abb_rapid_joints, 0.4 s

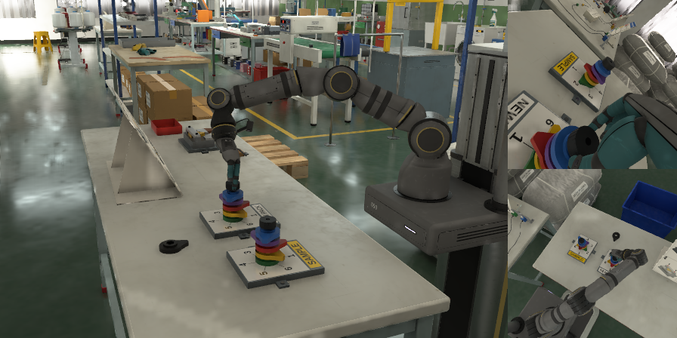R joints 35 55 17 52 22 84 -109, 545 -139 115, 0 0 -100, 16 99 0, 21, tips 13 15 104, 13 61 106, 6 37 62. Torso joints 512. Base. Camera 942 1053 585, -34 -88 -32, -93 36 0
MoveAbsJ [35.1,55.2,16.7,52.4,22.2,84.3,-109.2], vmax, fine, tool0;
g_MoveTo 21.3;
Set_thumb [12.7,14.9,104.5];
Set_index [12.8,61.0,105.6];
Set_middle [5.5,36.7,62.4];
Set_torso [511.8];
Set_base [0.0,0.0,0.0];

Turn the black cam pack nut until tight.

MoveAbsJ [36.3,36.7,11.7,82.8,35.5,52.8,-89.9], vmax, fine, tool0;
g_MoveTo 3.1;
Set_thumb [14.6,32.9,100.7];
Set_index [14.8,45.5,101.1];
Set_middle [5.5,36.7,58.6];
Set_base [0.0,0.1,0.0];
